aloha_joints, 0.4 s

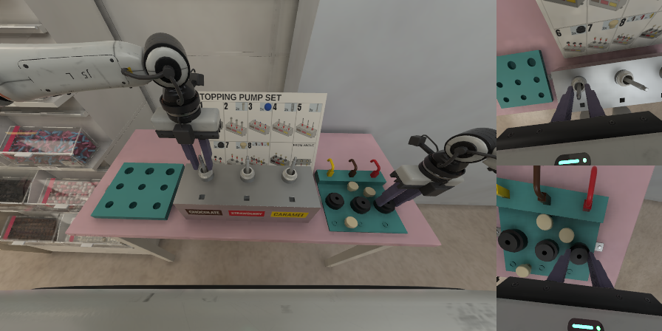R joints 90 82 -109 103 -94 72 -157, 384 -457 17, 0 0 -100, -2 -100 0, 41. L joints 100 35 -96 106 -82 87 -111, 431 127 154, 0 0 -100, -2 -100 0, 28. Torso joints 356. Base. Head 0 52. Camera 145 0 516, 61 0 -79, 0 -100 0
[1.753, 0.608, -1.683, 1.853, -1.434, 1.526, -1.933, 0.22, 1.566, 1.425, -1.896, 1.794, -1.645, 1.251, -2.736, 0.32, 0.356, 0.000, 0.000, 0.000, 0.001, 0.909]

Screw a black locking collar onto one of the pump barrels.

[1.809, 0.606, -1.669, 1.841, -1.377, 1.559, -1.942, 0.22, 1.612, 1.448, -1.856, 1.826, -1.626, 1.335, -2.733, 0.25, 0.356, 0.000, 0.000, 0.000, 0.002, 0.909]
